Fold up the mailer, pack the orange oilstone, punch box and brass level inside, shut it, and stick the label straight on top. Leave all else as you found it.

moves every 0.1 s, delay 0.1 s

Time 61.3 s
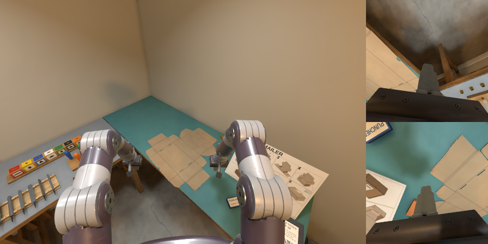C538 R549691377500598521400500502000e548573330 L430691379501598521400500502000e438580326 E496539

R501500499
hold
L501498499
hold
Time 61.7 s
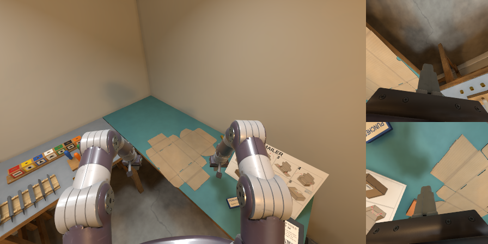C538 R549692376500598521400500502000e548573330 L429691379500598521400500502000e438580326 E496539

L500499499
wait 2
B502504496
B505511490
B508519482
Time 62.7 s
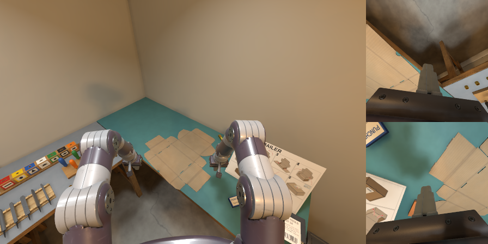C538 R549692377500598521400500502000e548573331 L429691380500598521400500502000e438580326 E496539

B523550452
B525554448
B527558445
B529561442
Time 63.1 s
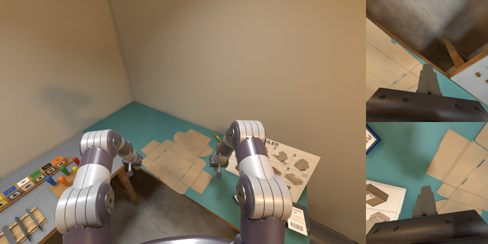C538 R549692377500598521400500502000e548573331 L429691380500598521400500502000e438580326 E496539

B531563440
B532564438
B532565437
B531564438
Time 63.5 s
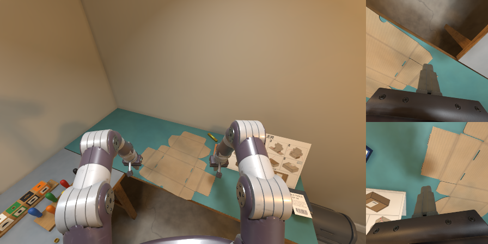C538 R549691377500598521400500502000e546573331 L430691380500598521400500502000e437580329 E496539

B531563439
B530562440
B528560443
B527556446
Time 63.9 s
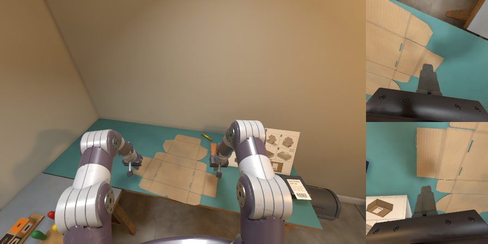C538 R549691377500598521400500502000e548573331 L430691380500598521400500502000e439580326 E496539

B525552450
B522548455
B519542460
B517536465
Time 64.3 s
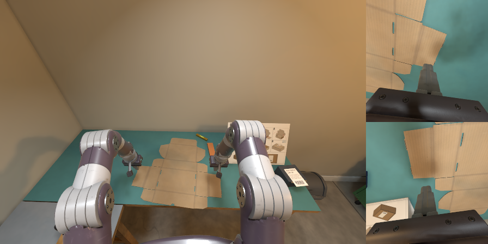C538 R550692376500598521400500502000e549573330 L430691379501598520400500502000e439580326 E496539

B514530471
B510523478
B506516485
B503508492
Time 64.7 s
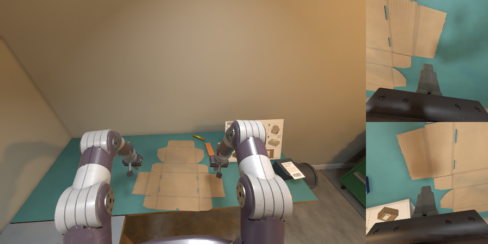C538 R550692376500598521400500502000e549573330 L430691379501598520400500502000e439580325 E496539

hold
hold
hold
hold
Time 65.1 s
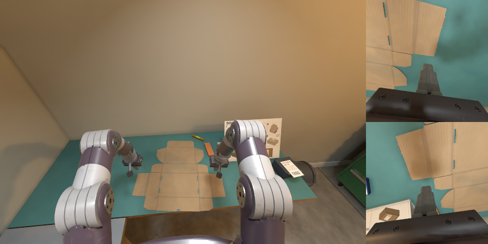C538 R549691376500598521400500502000e548573330 L430691379500598521400500502000e438580326 E496539

hold
hold
R500499499
hold
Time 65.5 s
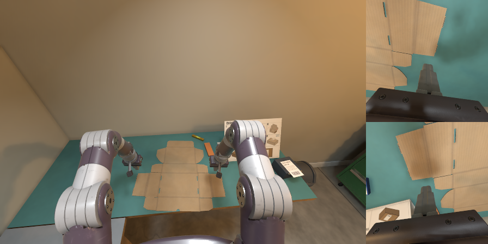C538 R549692376500598521400500502000e548573330 L430691379500598521400500502000e438580326 E496539

hold
E501508
E504531
E508558
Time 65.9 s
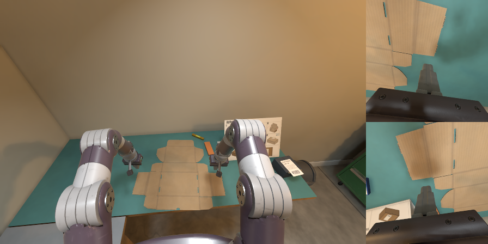C539 R550691377500598521400500502000e548573330 L430691380500598521400500502000e439579326 E496540

E510575
E510571
E507548
hold
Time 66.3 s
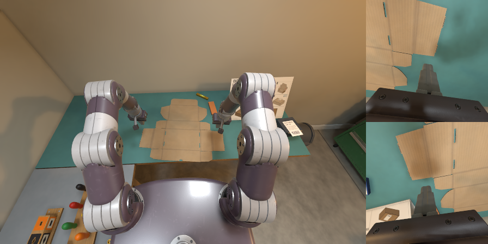C556 R555687379501598521400500506000e552569332 L436686387501598521400500506000e442575333 E498557

hold
hold
hold
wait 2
R504516510 L504516510
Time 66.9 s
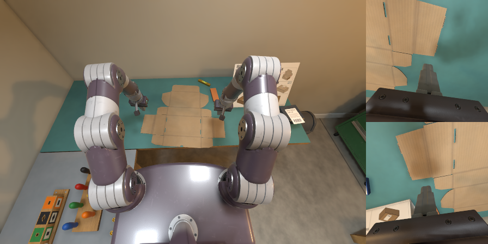C559 R557686379501598521400500507000e553568333 L437686388502598521400500507000e443575334 E498560

R508532522 L507533521
R510541527 L509542526
R511540527 L510541525
R510538523 L509538521501499500500
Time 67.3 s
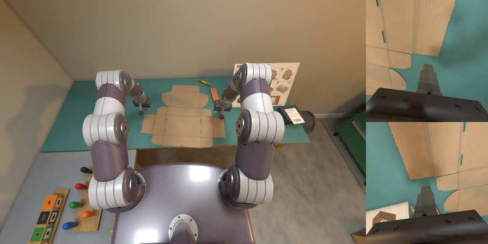C559 R559695385501598520400500507000e555580340 L439695394502598520400500507000e445587341 E498560

R508534519 L507534517
R504525511 L504526510
R502518504 L501518504
R500514500 L500514500
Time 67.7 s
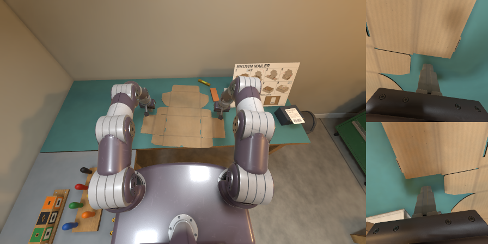C559 R563712394501598520400500507000e557597344 L442712403501598520400500506000e446605343 E498560

R500512499 L500512499
R499508500 L500513499
hold
hold
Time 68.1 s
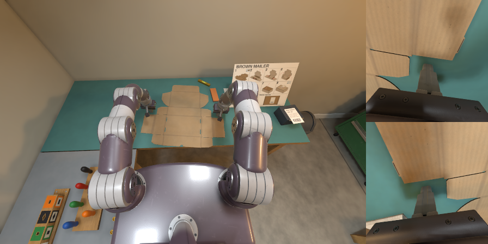C558 R563716397501598521400500507000e557601347 L442714406501598522400500506000e446609346 E498560

R499503500 L500507497
R499501497 L500502495
R499501491 L499501488
R498501484501499500500 L498501480
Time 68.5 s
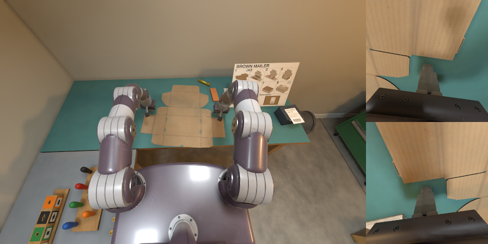C559 R563716395501598520400500507000e557600345 L442714404501598521400500506000e447607344 E498560

R498501477 L498501473
R497501474 L497501471499499500500
R497502474 L497501472
R497500478499499500500 L498498476
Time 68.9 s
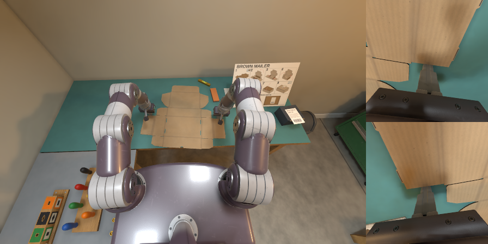C559 R562716388501598522400500506000e557596343 L442714396501598521400500506000e446601342 E498560

R499489488 L499488489
R498477500498501501540 L502477499499501500540
R488478502498510506540 L518479485497511501540
R477487499498519511540 L534488465495522503540
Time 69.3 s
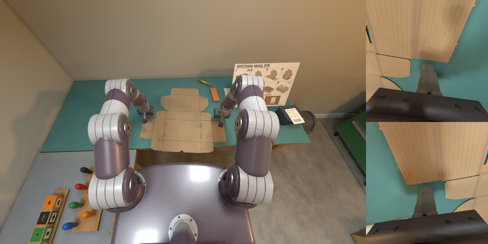C559 R561711384501598521400500506000e557591342 L442709390501598521400500506000e446594341 E498560

R471491496497524513540 L539492454495526504540
R469490496496525513540 L538493452494526503540
R468490496495525513521 L536493449494527503500
R469491495494525512500 L534493447494528503500
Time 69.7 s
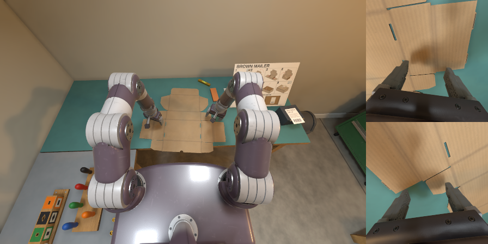C559 R550706383492598518409485538080e553587340 L457705374502599513408497540080e455585337 E498560

R470490494493525512500 L530492445494529503500
R470489494493525512500 L526491445494529503500
R471489493492524511500 L524491453498529502500
R471489492491524511500 L524491464503528500500
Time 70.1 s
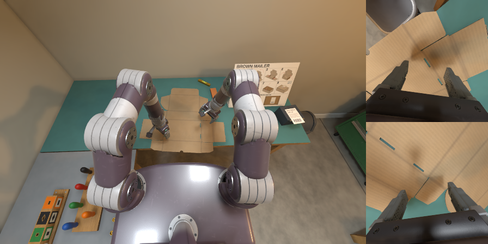C559 R537703381481597514433477570090e548584340 L470702351501600504432497574080e466577331 E498560

R472489491490524510500 L524490478509526499500
R472489490489524510500 L526488488514524497500
R472488490488523509500 L527485491516524496500
R472487490487523509500 L527483491517524496500
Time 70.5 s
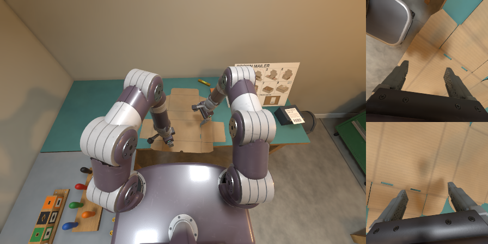C559 R527699378473596510462480590090e544581340 L479698341504599513461490592080e475572323 E498560

R473487490487523508500 L526482490518524496500
R476488490488521507500 L523483491517522497500
R485492494492513505500 L514489494511514498500
R495497497
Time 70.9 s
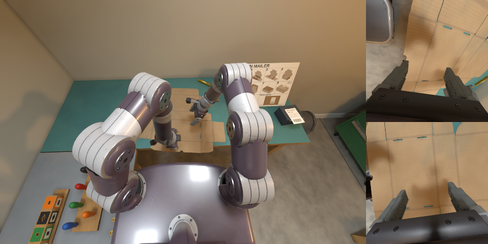C559 R514693374463593503501497600090e540578339 L492690338519591536497464593080e481569315 E498560

L500499499
R500500500
R500503500 L500503498500500499500
R501518500 L505519494501503496500
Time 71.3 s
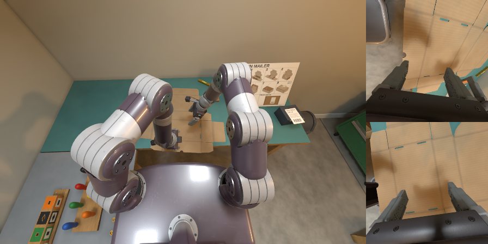C559 R513693373461592502505500600090e539578339 L493689337521590538501461592080e481568314 E498560

R502535501500501500500 L509535490501505494500
R503539501 L511543490502506493500
R502533501 L510542491502506493500
R501524500501500500500 L505536496501504495500
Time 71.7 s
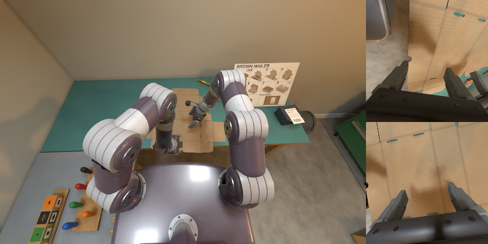C559 R514705374461592502506501600090e540588342 L496702334530587538503459591080e484583319 E498560

R500518499 L501528501
R500515499 L500515502
R500513499
R500508499 L500500500
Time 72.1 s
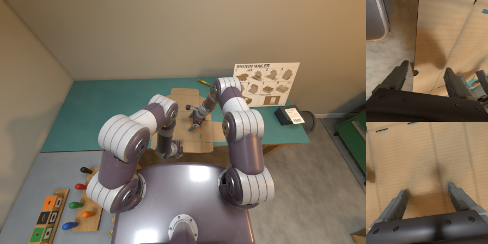C559 R514714374461592502506500600090e540597344 L498714334535586538505458591080e484597322 E498560

hold
hold
hold
R500506499 L502495505
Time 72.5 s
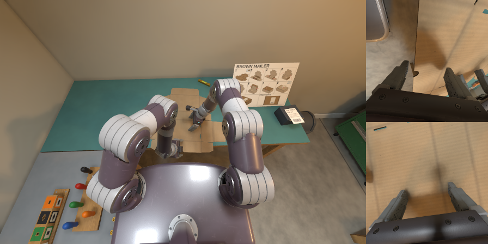C559 R514715375461592502506500600090e540598345 L498714335535586538505458591080e484597323 E498560

R500507499 L504490510
L504484510
L502480509
L502476513500500499500
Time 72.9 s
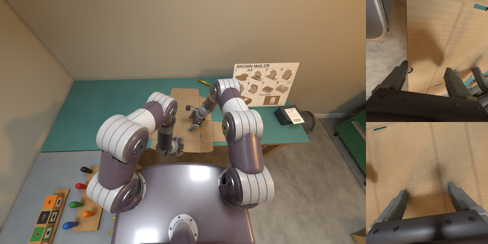C559 R514715375460592502506500600090e540598345 L499712338535586538505458591080e483593323 E498560

L502475517501500498500
L501476521501501497500
L500480524501501496491
L499485527500501495500
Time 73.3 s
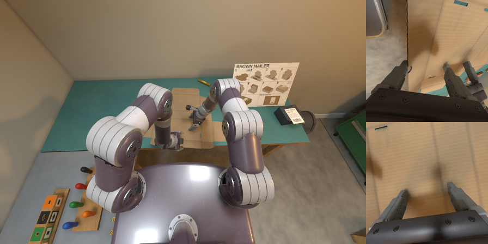C559 R514715376461592502506500600089e540598345 L498701342536586536505459591081e479583324 E498560

L500490529499502494488
L500498528496502495500
L501504526494501496488
L501510523494501497500
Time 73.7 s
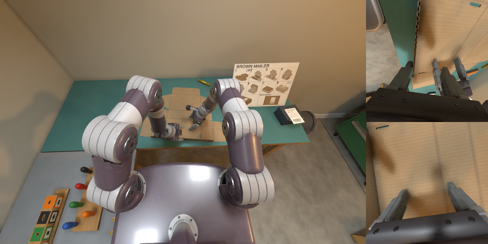C559 R514715375461592502506500600089e540598345 L498697352543585532505463593062e472580328 E498560

L501512519494500499500
L500509512496500500500
L500504505
hold
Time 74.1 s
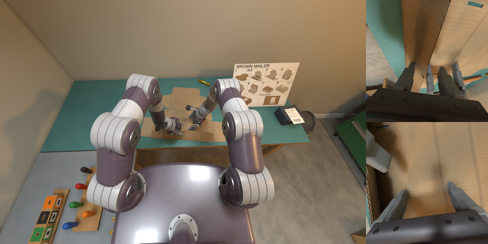C559 R514715375461592502506500600089e540598345 L498701359545586523505472596051e470584334 E498560

hold
L496496479500500503500
L491491460498500506500
L485484462495496507500
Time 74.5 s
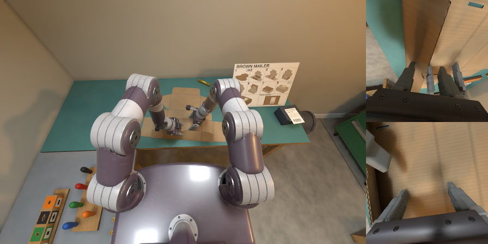C559 R514715375461592502506500600089e540598345 L498701356544587523506472596050e470583332 E498560

R498504496 L481479476492490505460
R496487489502500498500 L478478486489484503460
R493467480504501496500 L475480492488480502460
R493453476506502495500 L473488494487474500488
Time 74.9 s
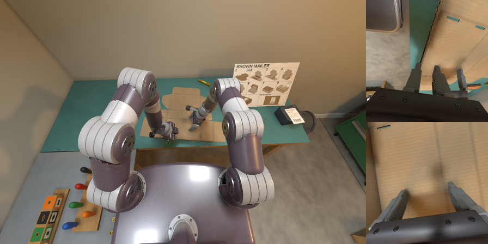C559 R514713373462592503506500600090e539595343 L490693345535592519494482598012e468571326 E498560

R494453471506501495470 L474495494486469498500
R495465464508501497500 L474500494485467497500
R498478456510500499500 L474501496485466497500
R500490450511500500500 L474502496485466497500
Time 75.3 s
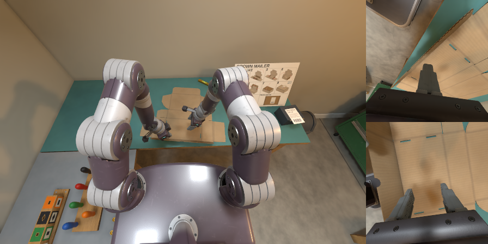C559 R512695362468594513508489599060e535575330 L479690343530594513453503588000e462567329 E498560

R502499450511500500500e505504439 L475501495486466497500
R503513461509500501500e504514460 L475501495486466497500e488501506
R502525477506500501500 L475501496485467497500e476502507
R502534495e497530509 L474502498485467497500e484501504
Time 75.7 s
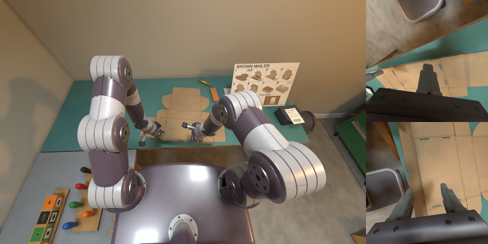C559 R512695343468591527508474596060e537576307 L468690342529595508417521552000e452567333 E498560

R501535506501500500460e498517512 L476502498486469497500e475502504
R501524506500500499460e497521517 L485501498492480498500
R501508502500500500460e498508510
R501500499500500500478e500501504
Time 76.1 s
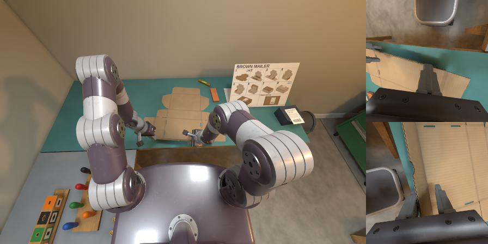C559 R513709342468590528508473596022e536588310 L459692340532595502406531510000e442568333 E498560

R501499498e500500501 L501499499500500501500
Re499502502
L500500500500500500500
hold
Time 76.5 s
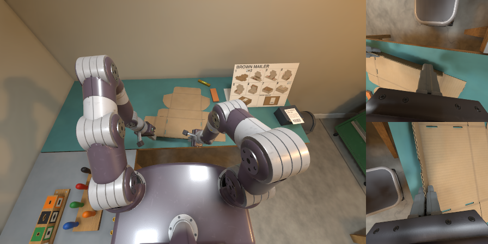C559 R513709342468590529508472596007e536588312 L459692340531595503405531509000e442568334 E498560

hold
L501499499
R500502499498500501500
R500501501491500501500
R500501503484500502500
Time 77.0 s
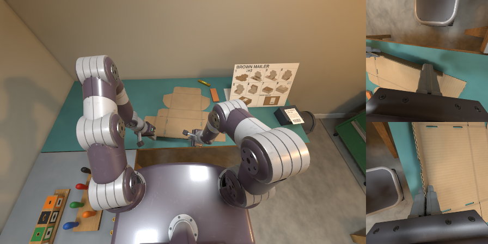C559 R513709342468590529508472596007e536588312 L459692340531595503405531509000e442568334 E498560

R500502504481500502500
R500502504482500502500 L500503500
R501503502488500501500 L498520503
L496535508
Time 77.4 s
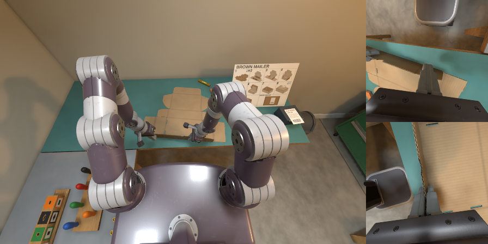C559 R513708344466594507509496600007e535584329 L459693340531595503405531509000e442569334 E498560

L495528519
L497512530
L504503535
L513500533
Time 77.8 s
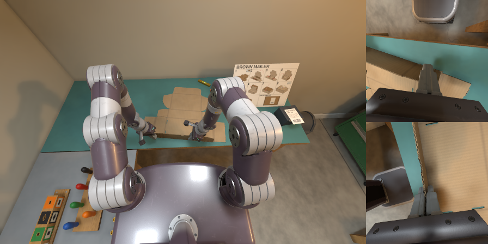C559 R513708345466594504509499600007e536584331 L458703346531595502405531509000e441580340 E498560

L524499527
L531499520
L535499508
L535499497
